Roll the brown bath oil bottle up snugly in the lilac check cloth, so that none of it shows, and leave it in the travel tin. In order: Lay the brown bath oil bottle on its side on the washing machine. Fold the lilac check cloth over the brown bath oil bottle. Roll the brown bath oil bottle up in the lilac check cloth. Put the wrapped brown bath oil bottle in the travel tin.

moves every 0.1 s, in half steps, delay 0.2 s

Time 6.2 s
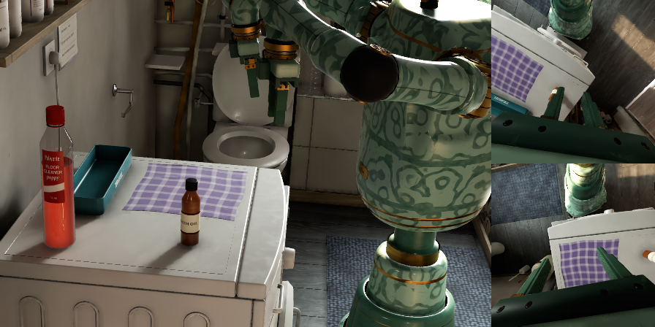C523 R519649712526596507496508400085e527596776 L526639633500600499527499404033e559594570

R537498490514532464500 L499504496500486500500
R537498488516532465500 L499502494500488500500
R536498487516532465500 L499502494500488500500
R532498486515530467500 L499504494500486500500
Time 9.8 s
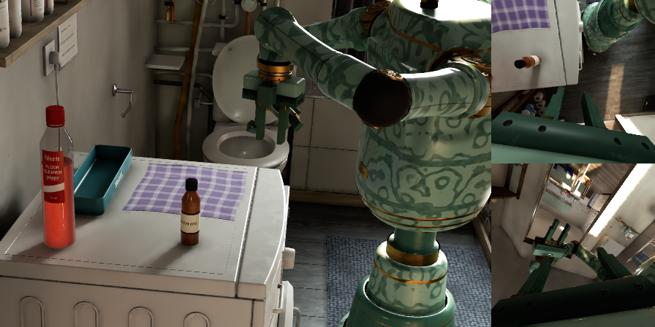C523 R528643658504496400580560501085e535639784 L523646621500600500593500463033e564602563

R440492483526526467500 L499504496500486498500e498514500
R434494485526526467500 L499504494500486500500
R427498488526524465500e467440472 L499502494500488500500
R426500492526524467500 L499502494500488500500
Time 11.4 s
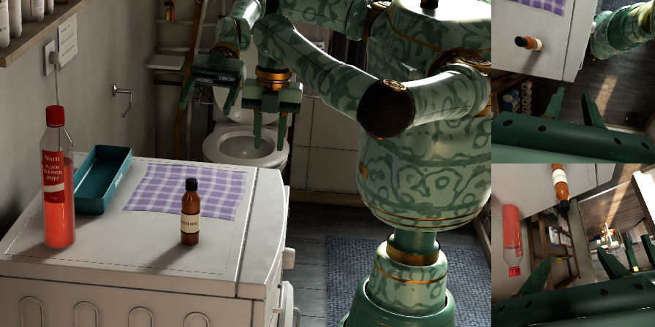C523 R489642653476553419596499471085e521605767 L522648618500600500599500488033e565606561

R500518500e495536503 L500518500e498508498
R500530500e493552503 L500530500e497518497
R498540500e491562502 L498538502e495528497
R498546500e491568502 L500548500e493538494
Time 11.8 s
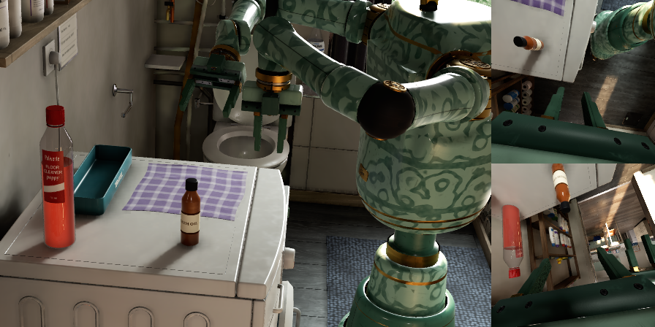C523 R489647653476553419596500471085e520612767 L522652618500600500599500488033e565608561

R500554500e491570502 L500554500e493542494
R500548500e491560502 L500546500e493538494
R500540500e489554502 L500540500e493538494
R500544500e489558502 L500542500500500498500e491542494
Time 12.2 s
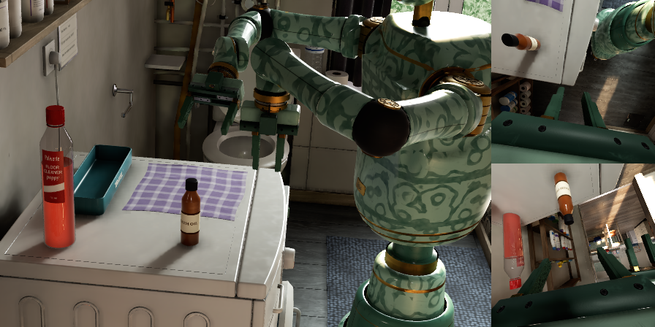C523 R488656653476553419596500471085e518627768 L522662618500600500599500488033e563616560

R500542500e489556502 L500542500e491540496
R500540500e489554502 L500542500e491540494
R500540500500500498500e489554502 L502540500e491542494
R500540500e489552502 L502540500e491540494
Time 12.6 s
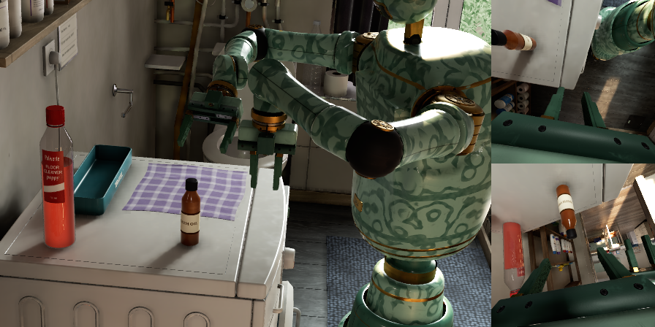C523 R488667653476553419596500471085e516639768 L522673618501600500599499488033e561626559

R500540500e489552502 L500540500e491540494
R500538500e489550502 L500538498e491538494
R502536500e489548502 L500536498e491536494
R502536500e487550501 L502536500e491538494
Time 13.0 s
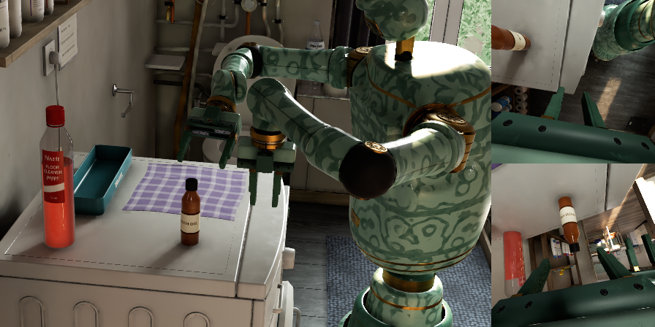C523 R488676653476554419596499471085e513651768 L522682618501600500599499488033e560635557

R502538500e487554501 L502538500e489540495
R502538500e488556499 L502540500e489542494
R500530498500500502500e488550499 L502532500e489536495
R502520498e486542499 L502520500e491528496
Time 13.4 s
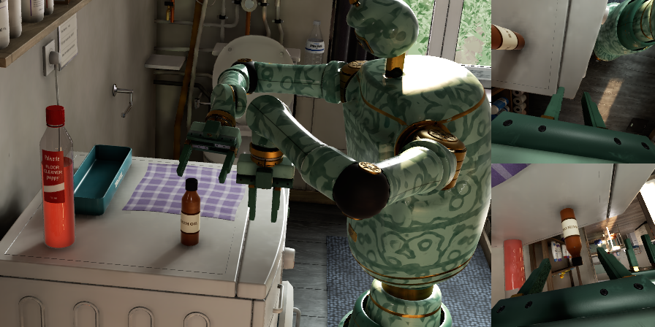C523 R488684653476554419596499471085e510663769 L522690618501600500599499488033e557643556

Re492526500 L502508500500500502500
R502500500
hold
hold
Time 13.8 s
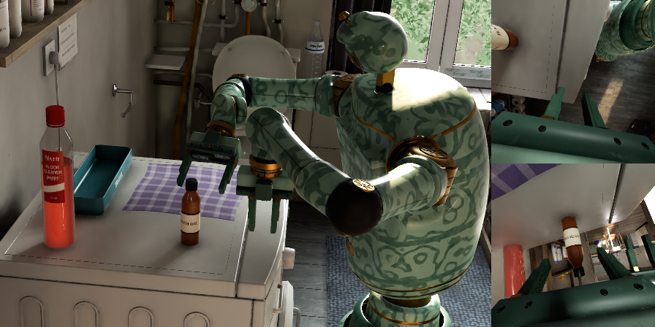C523 R488687653476553419596500471085e509668768 L522693618500600500599500488033e556647555

hold
R498504500
R498508489
R493516478
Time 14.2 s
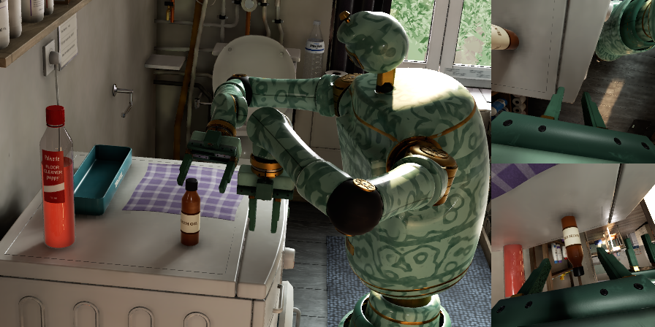C523 R489687653476553419596500471085e509669768 L522693618500600500599500488033e556647555

R487524464 L500500500
R485530458
R487530458
R488524463
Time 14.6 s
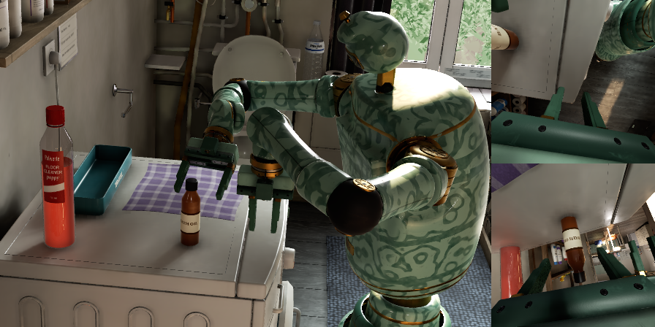C523 R486691647476553419596500471085e507672761 L522693618500600500599500488033e556647555

R491520467
R492520472
R493518476
R494512480
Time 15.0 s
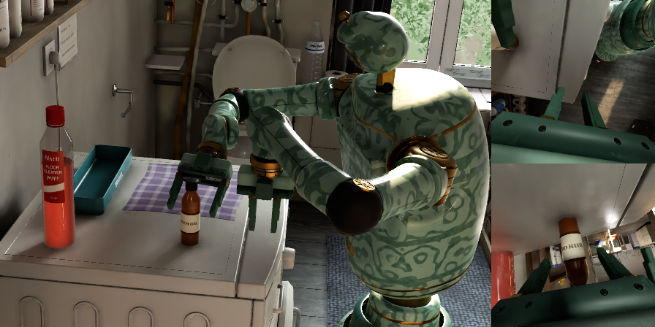C523 R484697639476553419596500471085e505675754 L522693618500600500599500488033e556647555

R496506489
hold
hold
R500500500500500502460
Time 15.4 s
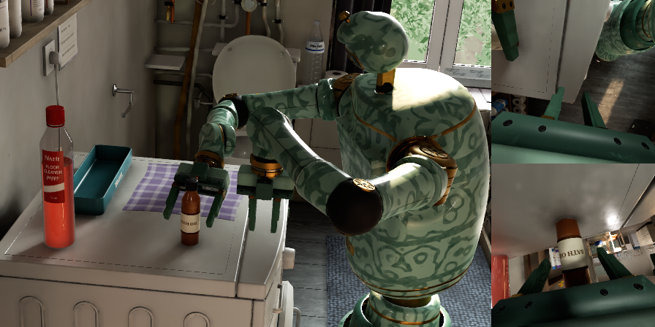C523 R483699635476553419596500471085e505677751 L522693618500600500599500488033e556647555

R500500500500500502460
R502500500500500500460
R500500502500500500481
R500500500
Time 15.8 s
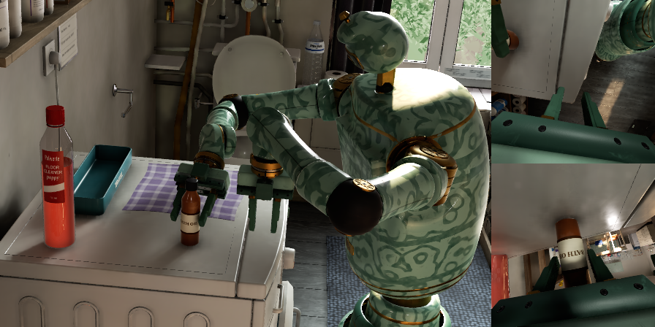C523 R483699635475553419596500471044e505677751 L522693618500600500599500488033e556647555

hold
hold
R500500500500500500493
R500500500500500500504
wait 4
R502488502504500499500
R501478506509500498500
